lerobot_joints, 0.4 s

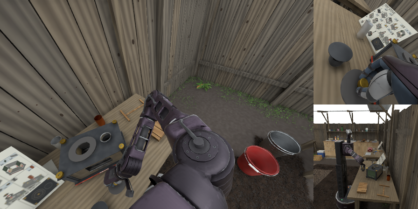R joints 67 37 -122 134 4 -60 82, 296 -10 837, -3 4 -100, 72 70 1, 14, tips 13 25 104, 20 51 105, 5 52 105, -8 34 48, -18 35 43. Torso joints 711. Base. Head -52 46. Camera 100 -66 1434, 43 -55 -72, -79 -62 0
{"j1.pos": 67.1, "j2.pos": 37.2, "j3.pos": -122.4, "j4.pos": 134.3, "j5.pos": 4.3, "j6.pos": -60.5, "j7.pos": 82.0, "grip.pos": 18, "thumb_x.pos": 13.1, "thumb_y.pos": 24.6, "thumb_z.pos": 104.1, "index_x.pos": 20.0, "index_y.pos": 51.5, "index_z.pos": 105.3, "middle_x.pos": 5.0, "middle_y.pos": 51.7, "middle_z.pos": 105.3, "ring_x.pos": -8.0, "ring_y.pos": 34.2, "ring_z.pos": 47.9, "little_x.pos": -18.2, "little_y.pos": 35.0, "little_z.pos": 42.8, "t1.pos": 711.3, "forward.pos": 0.0, "left.pos": 0.0, "turn_left.pos": 0.0, "pan.pos": -52.0, "tilt.pos": 45.9}

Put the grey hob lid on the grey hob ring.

{"j1.pos": 85.8, "j2.pos": 29.0, "j3.pos": -112.8, "j4.pos": 132.8, "j5.pos": 32.9, "j6.pos": -63.0, "j7.pos": 81.4, "grip.pos": 1, "thumb_x.pos": 14.7, "thumb_y.pos": 41.2, "thumb_z.pos": 98.8, "index_x.pos": 19.0, "index_y.pos": 43.7, "index_z.pos": 103.1, "middle_x.pos": 5.2, "middle_y.pos": 43.2, "middle_z.pos": 102.2, "ring_x.pos": -9.0, "ring_y.pos": 35.3, "ring_z.pos": 46.8, "little_x.pos": -17.8, "little_y.pos": 34.4, "little_z.pos": 43.2, "t1.pos": 711.0, "forward.pos": 0.0, "left.pos": 0.1, "turn_left.pos": 0.0, "pan.pos": -51.9, "tilt.pos": 45.9}
